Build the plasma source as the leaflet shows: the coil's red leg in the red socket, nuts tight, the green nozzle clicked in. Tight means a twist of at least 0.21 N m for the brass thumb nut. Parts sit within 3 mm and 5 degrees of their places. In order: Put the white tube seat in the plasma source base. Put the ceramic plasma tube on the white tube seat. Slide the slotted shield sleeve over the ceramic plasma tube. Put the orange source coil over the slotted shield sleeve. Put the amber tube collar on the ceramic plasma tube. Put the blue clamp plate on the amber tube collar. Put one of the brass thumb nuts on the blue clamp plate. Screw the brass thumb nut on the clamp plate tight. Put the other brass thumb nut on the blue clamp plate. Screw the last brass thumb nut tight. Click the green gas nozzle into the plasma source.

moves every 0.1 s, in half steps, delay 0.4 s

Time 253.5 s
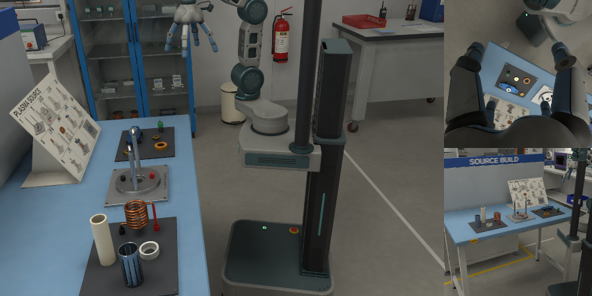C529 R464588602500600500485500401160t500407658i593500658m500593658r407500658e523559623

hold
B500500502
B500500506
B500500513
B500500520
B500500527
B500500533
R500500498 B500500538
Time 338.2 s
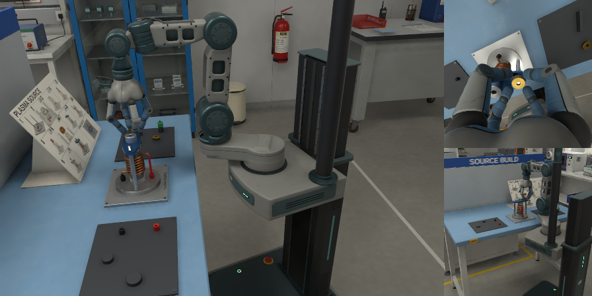C529 R423628512500600500587500550036t500473657i527500657m500528657r472500657e493559526

R500494500500390498500e492498524
R500498500500392500500
R500500500498392500500
R500500498498392500500
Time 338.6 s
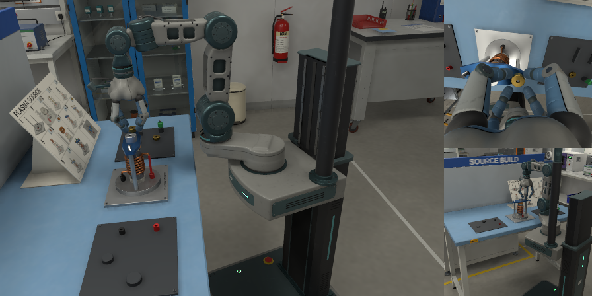C529 R423626512500600501544500590037t500472657i528500657m500528657r472500657e493559529

R500500500500392500500
R500500502500392500500
R500500500500392500500
R500500500500392500500
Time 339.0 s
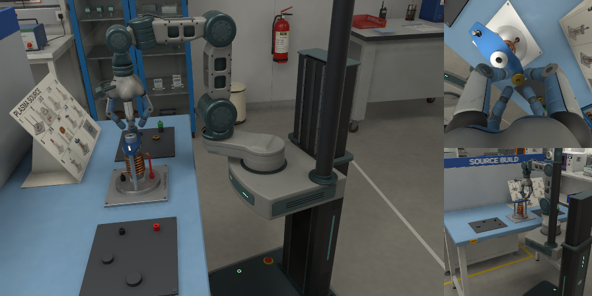C529 R423625512500600500467500594038t500472657i528500657m500529657r472500657e492559533

R500500500500392500500
R500500500500392500500
R500500500500392500500
R500500500502392500500
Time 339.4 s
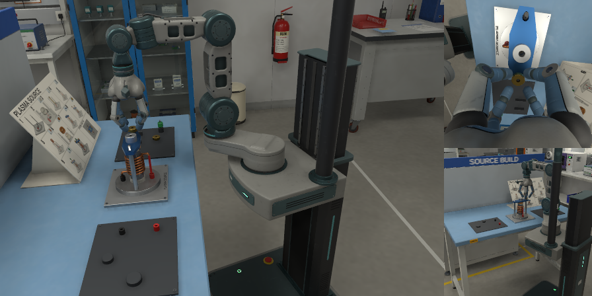C529 R423625512500600500410500543038t500472657i528500657m500529657r472500657e491559536

R500500500502392500500
R500500500500392500500e492502512
R500500500500392500500
R500500502500392500500
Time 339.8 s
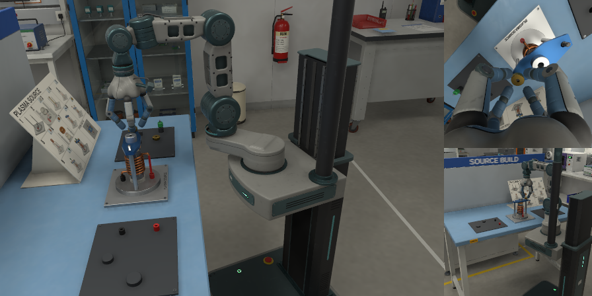C529 R423625512500600500406499466038t500472657i528500657m500529657r472500657e491559537

R500500498500392500500
R500502498500392500500
R500500500500392500500
R500502500500392500500
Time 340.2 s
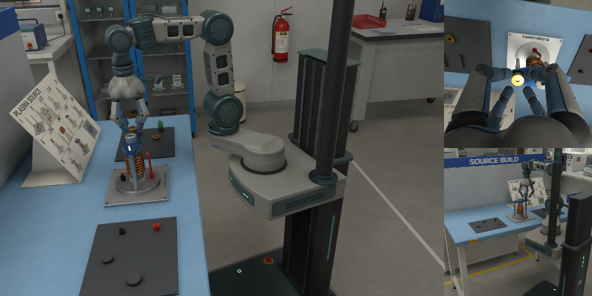C529 R423625512500600500458500409038t500472657i528500657m500529657r472500657e490559539

R500506500500392500500
R500510500500392500500
R500510500500392500500
R500510500500416502500t500504500i495500500m500496500r505500500
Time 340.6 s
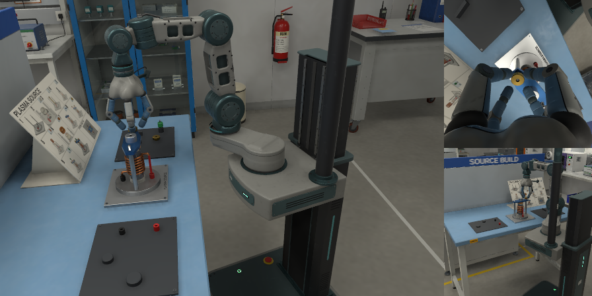C529 R423625512500600500534500406038t500472657i528500657m500529657r472500657e489559540

R500506500500458502500
R500502502500488500500t500504500i495500500r505500500
Rt500504500i496500500m500496500r504500500
R500500500m500496500
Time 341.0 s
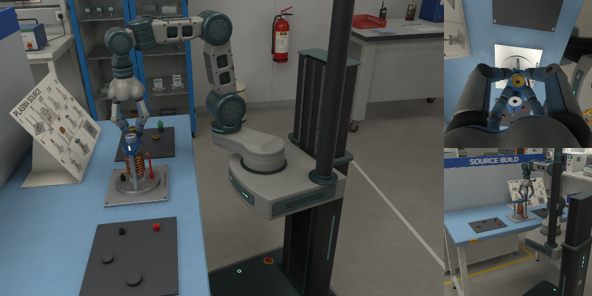C529 R423627512500600500591500458038t500472657i528500657m500529657r472500657e489559541

Rt500502499i495500498m500496499r506500498
Rt500508496i485500493m500488494r515500493
R500500500500508500500t500511494i481500490m500484491r519500490
R500500500500544500500t500509495i484500492m500486493r516500492
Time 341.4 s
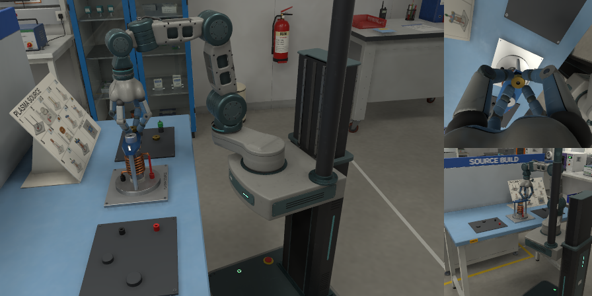C529 R423628512500600500597500476029t500477657i524500658m500524657r477500658e489559541

R500500500500584500500m500488494
R500498500500604500500t500509496i484500492m500487494r517500492
R500498500500608500500t500510495i482500490m500485492r518500490e500500502
R500498500500608500500t500511495i481500490m500484492r519500490
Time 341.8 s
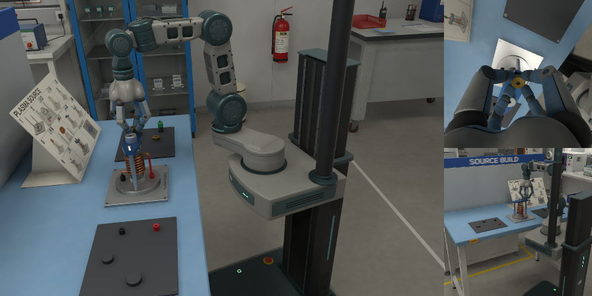C529 R423628512500600500596500471024t500479656i522500657m500521656r479500657e489559541

R502498500500608500500
R502498500500608500500i480500490m500483491r520500489
R502498500500608500500
R502498500500610500500
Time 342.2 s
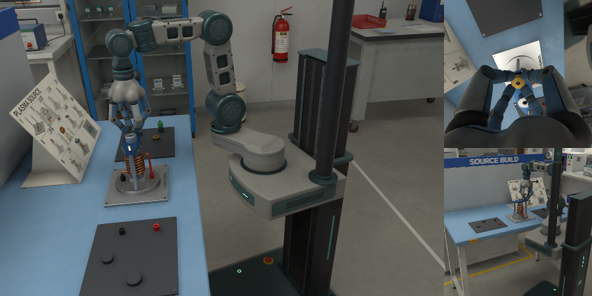C529 R423628512500600500551500414024t500479656i522500657m500521656r479500657e489559541

R502498500500610498500
R502498500500608498500
R502498498500608500500
R502498498500608500500e500500498
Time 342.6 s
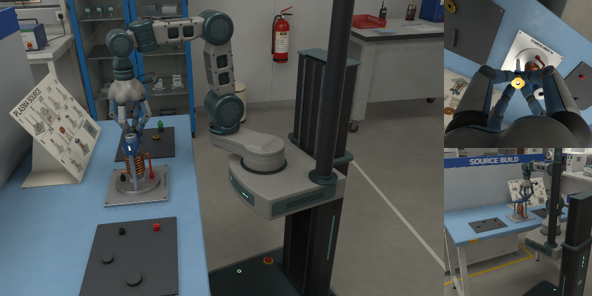C529 R423628512499600500475500403024t500479656i521500657m500521656r479500657e490559540

R502498498500608500500
R502498498500608500500
R502498498500608500500
R502498498500608500500
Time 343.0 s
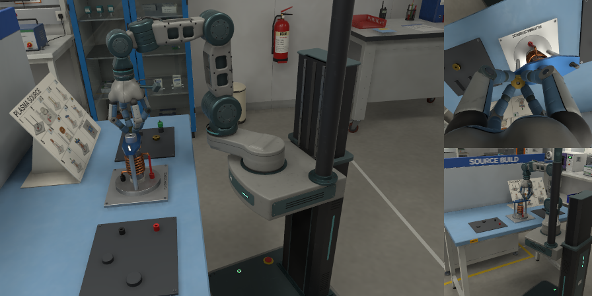C529 R423628512500600500413500450024t500479656i521500657m500521656r479500657e490559538

R500498498500608500500
R500498498500608500500
R500498498500608500500e504500494
R500498498500608500500
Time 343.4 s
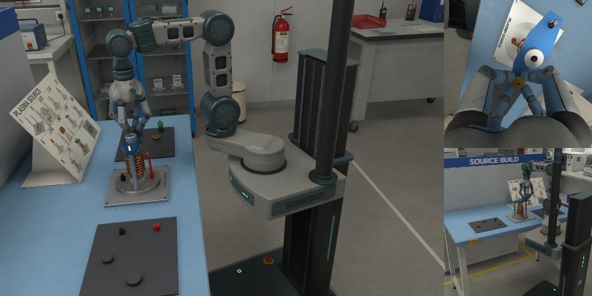C529 R423628512500600500403500526024t500479656i521500657m500521656r479500657e491559537

R500498498500608502500
R500498498500608502500
R500498498500608502500
R500498498500608500500e504500488
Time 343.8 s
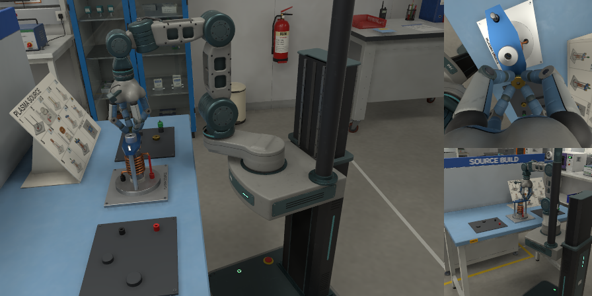C529 R423628512500600500450500587024t500479656i521500657m500521656r479500657e491559535

R500498498500608500500
R500498500500608500500i480499489r520499489
R500498498500602500500t500508497i485499493m500487494r515499492
R500496498500564500500t500503499i495500498m500496498r505500498
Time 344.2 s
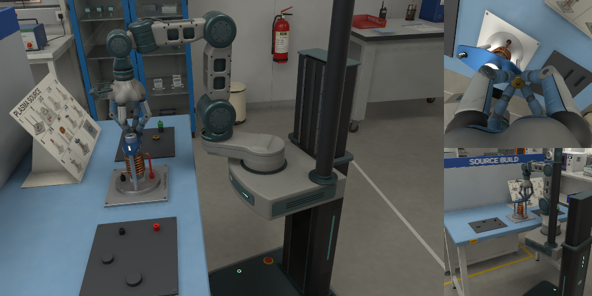C529 R423628512500600500526500596024t500479656i522500657m500521656r479500657e492559531

R500496500500524502500t500499500i501500500m500501500r499500500
Rt500497500i503500500m500503500r497500500
R500496500500500500500t500497500i503500500m500503500r497500500
hold
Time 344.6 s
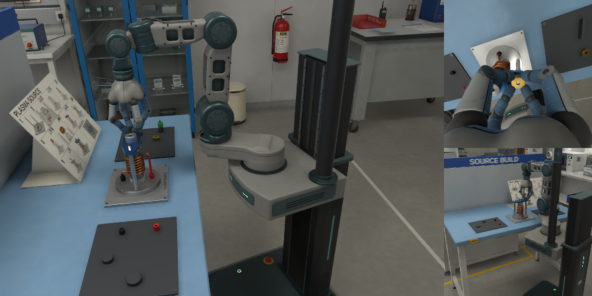C529 R423628512500600500584500554024t500478656i522500657m500522656r479500657e493559528

Ri502500500r497500500
Rt500498500i502500500m500502500r497500500
R500498500500476500500t500498501i502500500m500502501r497500500
R500494500500434500500t500498501i502500500m500502501
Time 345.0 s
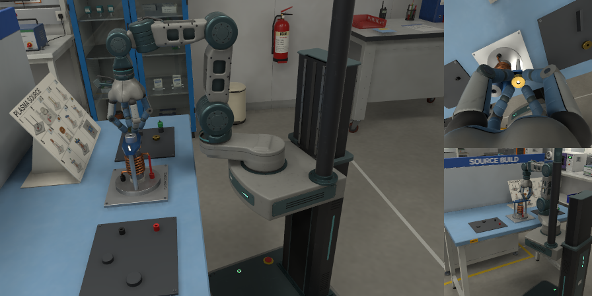C529 R423628512500600500587500550031t500475656i525500657m500525656r476500657e494559527

R500490500500404500500t500498501m500502501e494500524
R500488500500394500500r499500500
R500490502500392500500
R500494500500390500500
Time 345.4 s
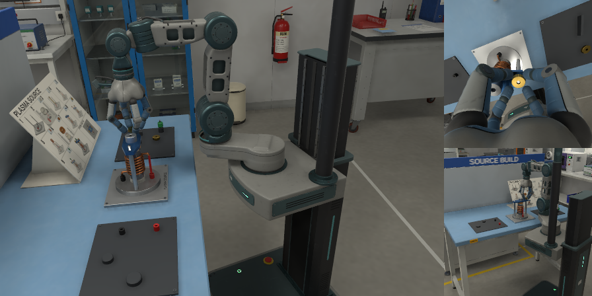C529 R423627512500600500580500560035t500473657i527500657m500527657r473500657e493559527

R500498500500392500500
R500500500500392500500
R500500500500392500500
R500500500500392500500
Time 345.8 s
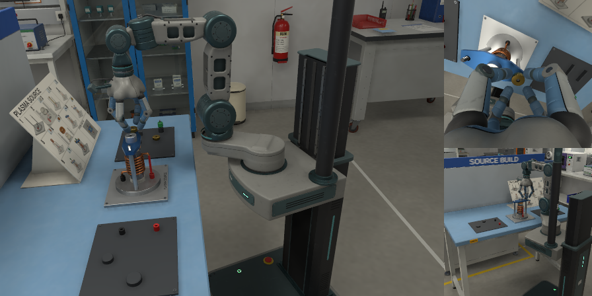C529 R423625512500600500515500599037t500472658i528500657m500528657r472500657e492559532

R500500500500392498500
R500500500500392498500e492500516
R500500500500392500500
R500500502500392500500
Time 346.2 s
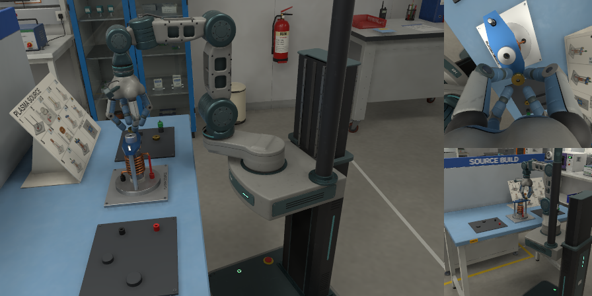C529 R423625512499600500441500580037t500472658i528500657m500528657r472500657e492559534

R500500500500392500500
R500500498500392500500
R500500500500392500500
R500500500500392500500
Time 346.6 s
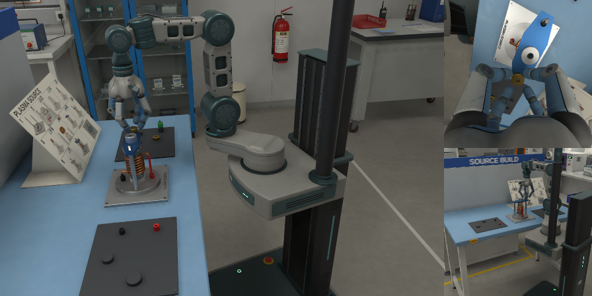C529 R423625512500600500401500515037t500472658i528500657m500528657r472500657e491559537

R500500500500392500500
R500500500500392500500
R500500500500392500500
R500500500500392500500
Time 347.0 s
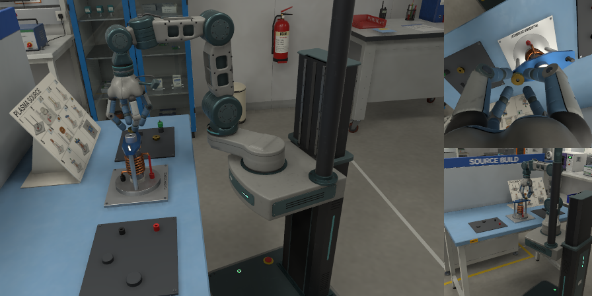C529 R423625512500600500420500440037t500472658i528500657m500528657r472500657e490559538

R500500500500392500500
R500500500500392500500
R500502500500392500500
R500508500500392500500
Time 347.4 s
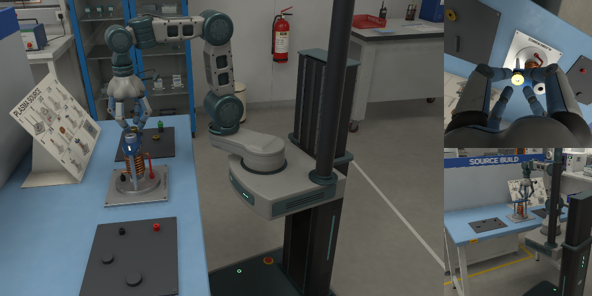C529 R423625512500600500486500401037t500472658i528500657m500528657r472500657e490559539

R500512500500392502500
R500514500500392502500
R500510500500416500500t500505500i495500500m500495500r504500500
R500506500500458500500
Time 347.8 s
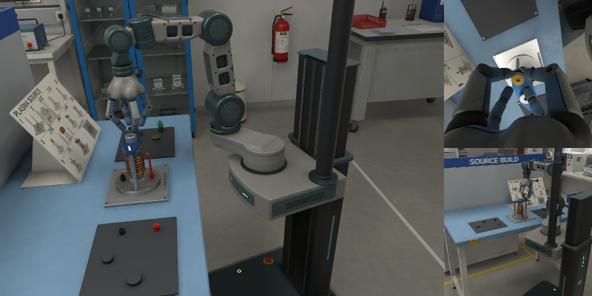C529 R423625512500600500560500420037t500472658i528500657m500528657r472500657e489559540

Rt500505500m500495500r504500500
Rt500504500i496500500m500496500r504500500
R500500500500500500500t500503499i496500499m500496499r503500499
Rt500506497i491500496m500491496r508500496
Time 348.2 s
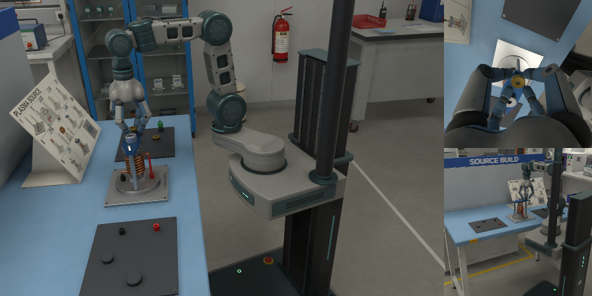C529 R423628512500600500597500474033t500474658i526500657m500526657r473500657e489559541

Rt500507496i490500495m500489494r509500495
R500500500500508500500t500506497i491500496m500491495r507500497
R500498500500544500500
R500498500500584500500t500506497i490500495m500490495r508500496e500500504
R500498500500604500500t500507497i489500495m500488495r510500496
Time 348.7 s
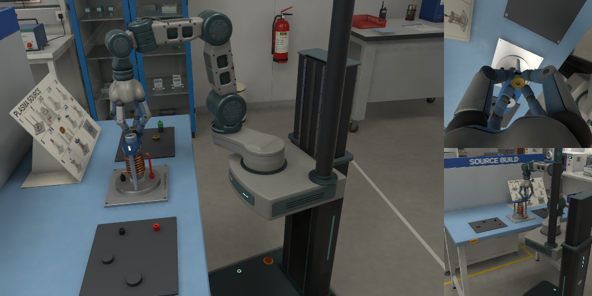C529 R423628512500600500597500476026t500478657i523500657m500523657r478500657e489559541

R500498500500608500500t500509496i486500494m500486494r512500495
R500498500500608500500t500510495i484500492m500483492r514500493
R502498500500608500500t500511495i483500492r515500493
R502498500500608500500r514500493
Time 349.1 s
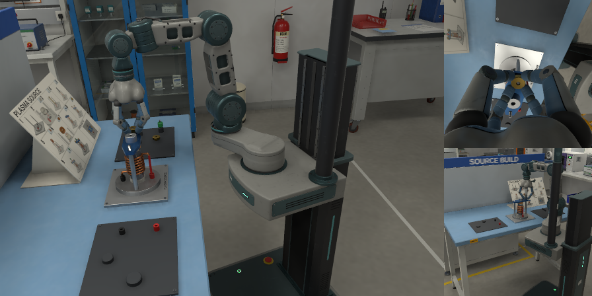C529 R423628512500600500585500448025t500478657i522500657m500522657r478500656e489559541

R502498500500608500500i484500492
R502498500500610500500
R502498500500610500500e498500498
R500498498500608498500
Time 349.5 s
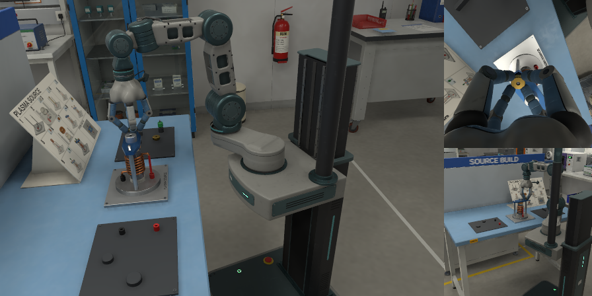C529 R423628512500600500524500403024t500479656i522500657m500521657r479500656e489559541

R502498498500608500500
R502498498500608500500
R502498498500608500500
R500498498500608500500
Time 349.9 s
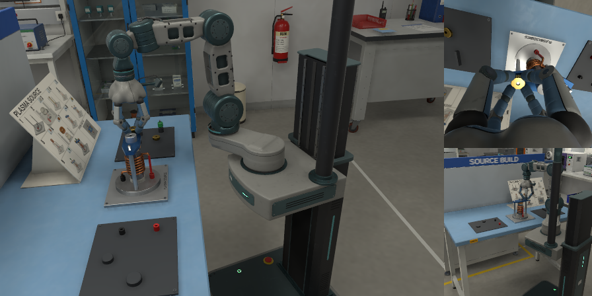C529 R423629512499600500447500415024t500479656i521500657m500521657r479500656e490559540

R500498498500608500500
R500498498500608500500e502500496
R500498498500608500500
R500498498500608500500
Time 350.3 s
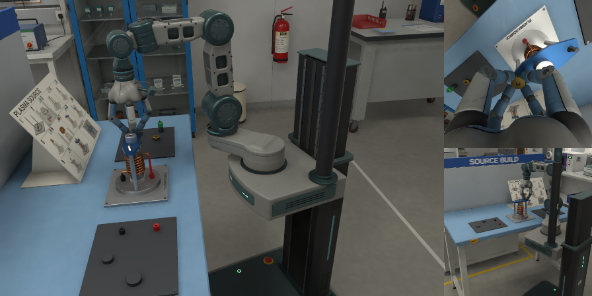C529 R423629512500600500403500477024t500479656i521500656m500522657r479500656e490559538

R500498498500608500500
R500498498500608502500
R500498498500608502500
R500498498500608500500e504500492
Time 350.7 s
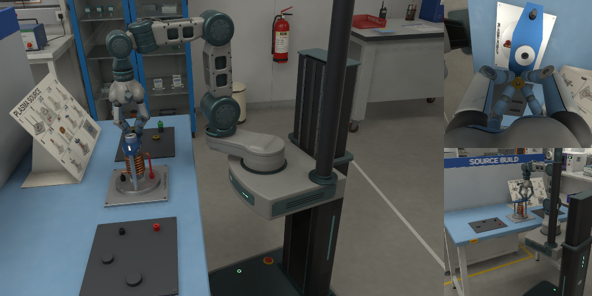C529 R423629512500600500415500553024t500479656i521500656m500522657r479500656e490559537

R500498498500608500500
R500498500500608500500
R500498498500608502500
R500498500500608502500
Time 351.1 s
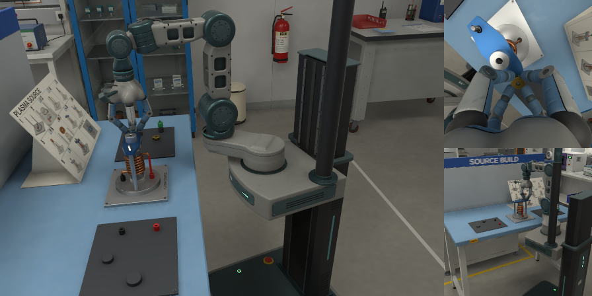C529 R423629512500600500477500597024t500479656i521500656m500522657r479500656e492559534

R500498500500602500500t500507497i488500494m500487494r510500495e504500486
R500496498500566500500t500502499i496500498m500496498r503500499
Rt500499500i501500500m500501500r499500500
Rt500497500i503500500m500503500r497500500
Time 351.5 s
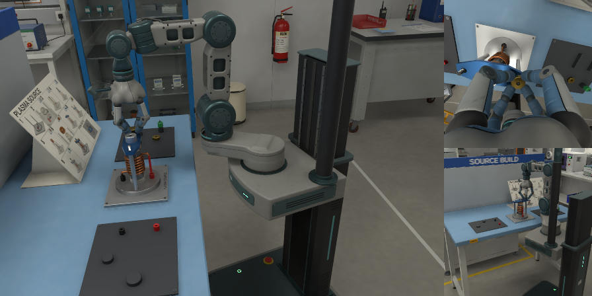C529 R423629512500600500553500585024t500479656i522500656m500522657r479500656e492559531

R500496500500500500500t500496500i503500500m500504500r496500500
hold
Rr499500500
Rt500498500i502500500r498500500
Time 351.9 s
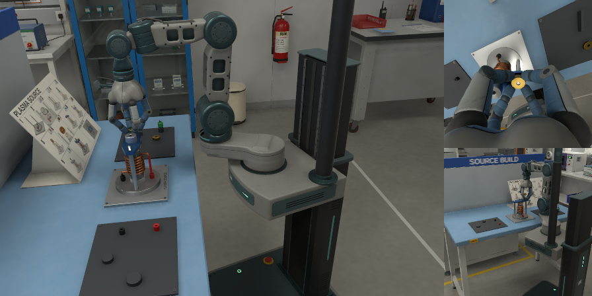C529 R423629512500600500587500550026t500478657i523500657m500523657r478500656e493559529

Rm500501500r498500501
Rm500502500
Rt500499501i501500501r498500501
R500500502
Ri501500500
hold
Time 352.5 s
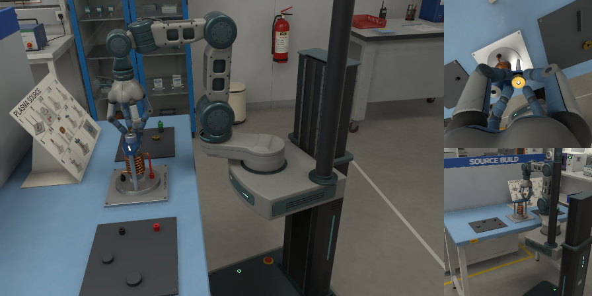C529 R423628512500600500587500550036t500473657i527500657m500527657r473500657e493559529

hold
R500494500500456500500
R500490500500412500500
R500486500500392500500
R500488500500392500500
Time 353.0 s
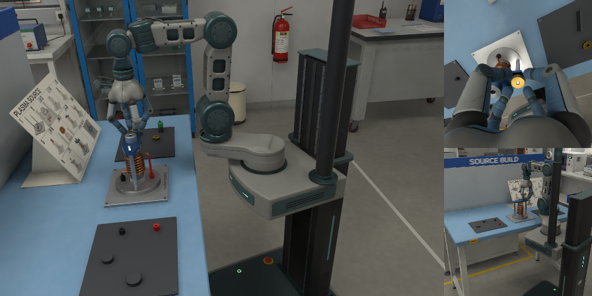C529 R423628512500600500587500550038t500472658i528500657m500529657r472500657e493559529

R500492500500392500500
R500496500500392500500e492500520
R500498500500392500500
R500500500500392500500
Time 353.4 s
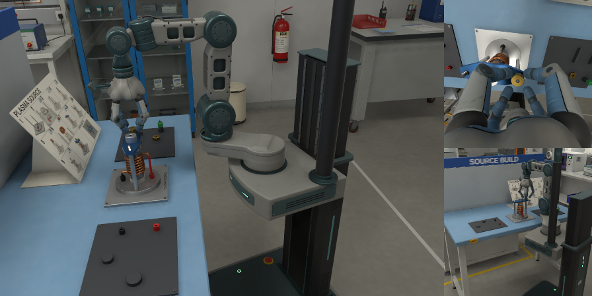C529 R423626512500600500543500590038t500472658i528500657m500529657r472500657e493559531

R500500500500392500500
R500500500500392500500
R500500500500392498500
R500500500500392498500
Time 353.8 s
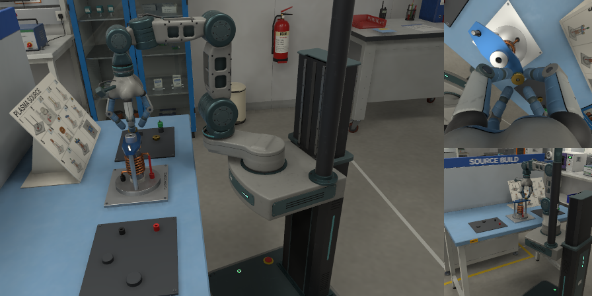C529 R423625512500600500467500594038t500472658i528500657m500529657r472500657e492559534

R500500500500392500500
R500500500500392500500
R500500500500392500500
R500500500500392500500
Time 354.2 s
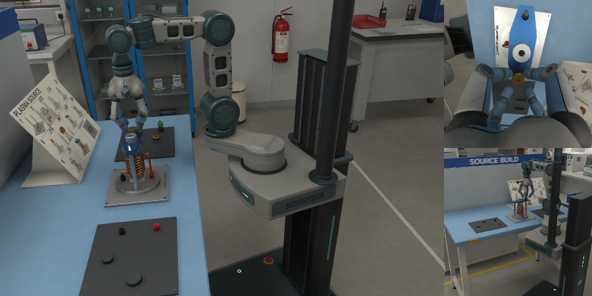C529 R423625512500600500410500543038t500472658i528500657m500529657r472500657e491559536

R500500500500392500500
R500500500500392500500
R500500500500392500500
R500500500500392500500
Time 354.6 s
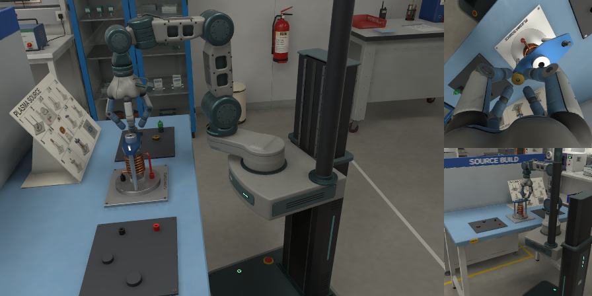C529 R423625512500600500406500466038t500472658i528500657m500529657r472500657e490559538

R500500500500392500500
R500500498500392500500
R500500500500392500500
R500500500500392500500
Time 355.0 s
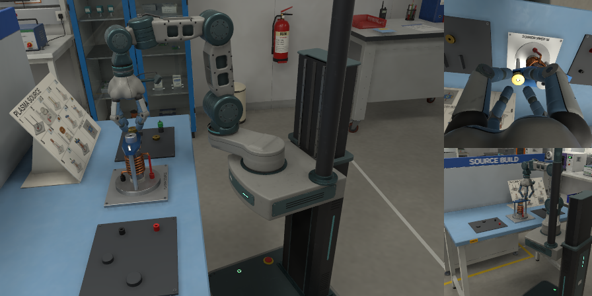C529 R423625512500600500458500409038t500472658i528500657m500529657r472500657e490559539

R500506500500392500500
R500512500500392502500
R500514500500392502500
R500512500500400500500t500506499i496500500m500496500r505500500
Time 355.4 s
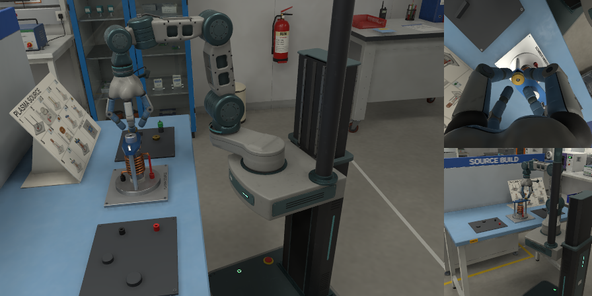C529 R423625512500600500534500406038t500472658i528500657m500529657r472500657e489559540

R500508500500436500500
R500504500500474500500t500505500i496500500m500496500
Rt500503500i496500500m500496500r504500500
Rt500499500i496500500m500496500
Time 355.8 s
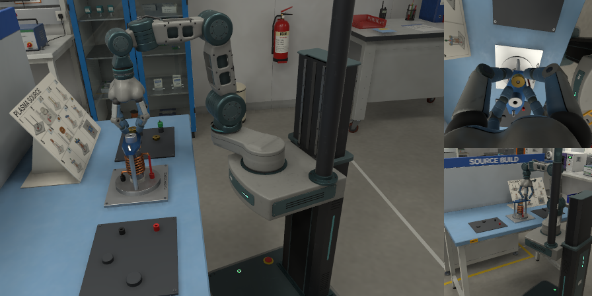C529 R423628512500600500591500458038t500472658i528500657m500529657r472500657e489559541

Rt500504498i494500497m500494497r507500497
Rt500509496i488500494m500488494r513500493
Rt500510495i487500493m500487493r515500492
R500500500500524500500t500509496i488500494m500488494r514500493e498502506
R500500500500566500500t500506497i491500496m500491496r511500495
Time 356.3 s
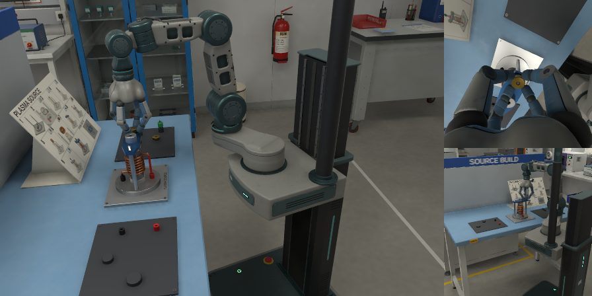C529 R423628512500600500597500476027t500477657i523500657m500523657r477500658e489559541

R500500500500596500500t500507497i490500495m500490495
R500500500500608500500t500509496i487500494m500487494r514500493
R500500500500608500500t500510496i485500493m500485493r517500492
R500500500500608500500t500512494i483500491m500483491r519500490
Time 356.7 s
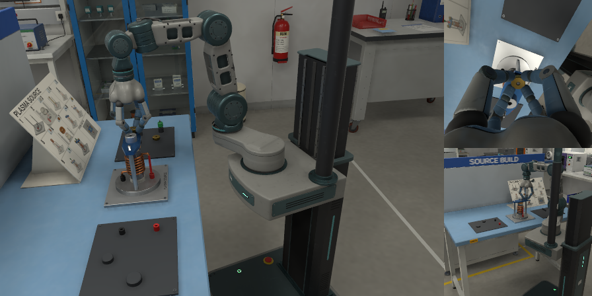C529 R423629512500600500593500464024t500479656i522500656m500522656r479500657e489560541

R500498500500608500500
R500498500500610500500t500511495r518500491
R500498500500610500500e500500500
R500498500500608500500
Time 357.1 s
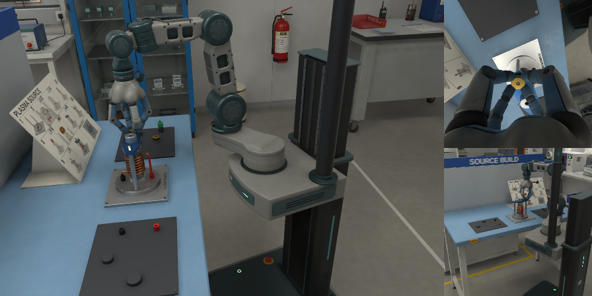C529 R423629512500600500542500409024t500479656i522500656m500522656r479500656e489559541

R500500500500608500500
R500500500500608500500
R500498500500608500500
R500498500500608500500
